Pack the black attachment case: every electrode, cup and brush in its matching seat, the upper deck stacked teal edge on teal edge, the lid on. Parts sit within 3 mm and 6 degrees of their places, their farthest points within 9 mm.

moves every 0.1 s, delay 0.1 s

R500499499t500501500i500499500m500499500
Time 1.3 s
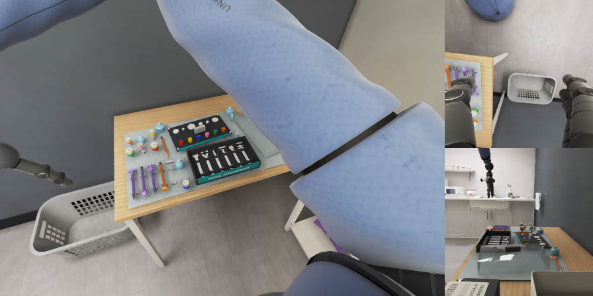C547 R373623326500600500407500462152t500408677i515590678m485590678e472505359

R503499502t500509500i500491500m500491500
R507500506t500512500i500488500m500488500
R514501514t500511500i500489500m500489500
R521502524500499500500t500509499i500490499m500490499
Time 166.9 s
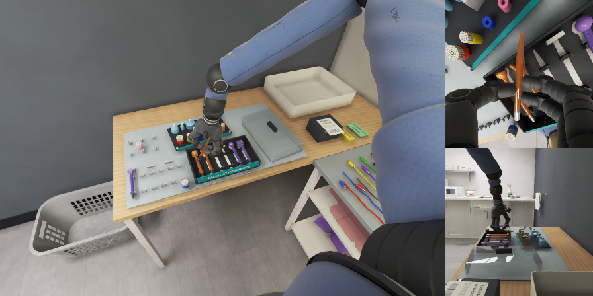C547 R484670407478597505595523477006t500485658i515513660m485514660e588518387

R529508487499465503500e546533492
R521511491499474502500e535537495
R513511494499483501500e520530498
R505506497500492500500e508517500
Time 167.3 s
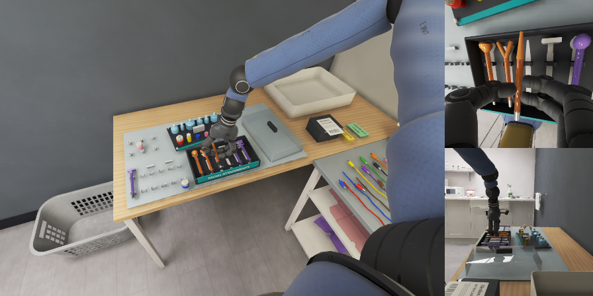C547 R496673402473596493593528524006t500485658i515513660m485514660e605527384

hold
hold
hold
hold
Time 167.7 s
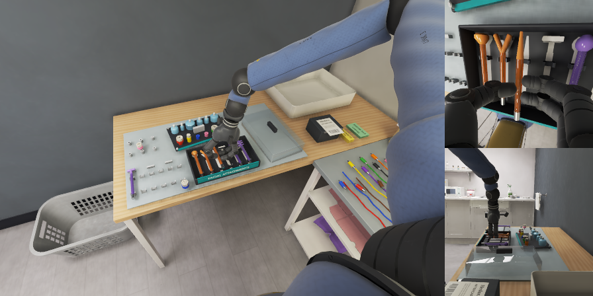C547 R497675401474596491591528531006t500485658i515513660m485514660e608532383

hold
R500502499e503509500
R500505499501501500500e505515500
R501508499e506518500
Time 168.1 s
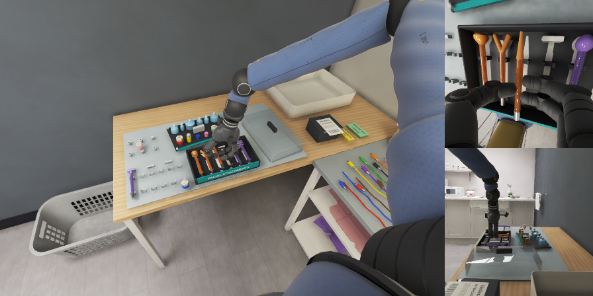C547 R497676401474596491591528531006t500485658i515513660m485514660e608532384

R500508499e506517500
R499509499e505518500
R499507499e505515500
R500506499e504515500
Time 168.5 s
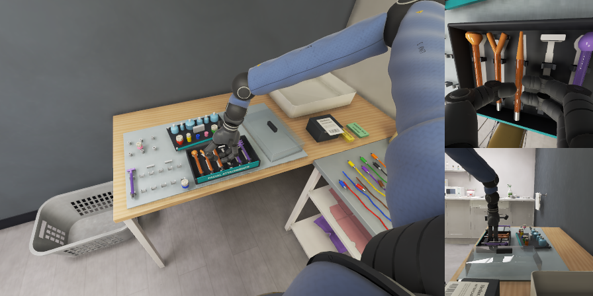C547 R497679402474596492591528530006t500485658i515513660m485514660e610538383

R499504499e503514500
R499503498
R499501498
R500499499
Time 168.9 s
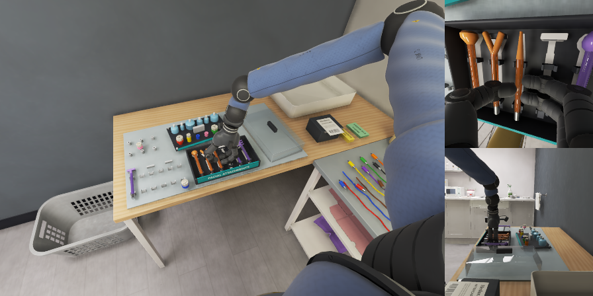C547 R497682401474596492591528530006t500485658i515513660m485514660e611543383

hold
hold
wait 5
Rt500501500i500499500m500499500
Rt500500499i500499500m500499500
